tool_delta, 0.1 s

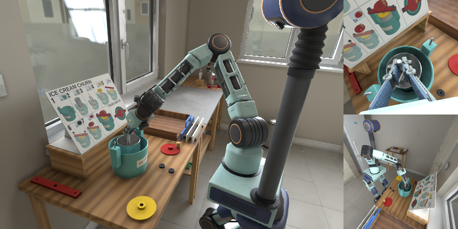R -183 482 884, -44 74 50, 74 -2 67, 10. Base. Camera 687, 2 40 92, 100 -4 0

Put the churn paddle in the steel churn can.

R500500500500500500490 B500500500
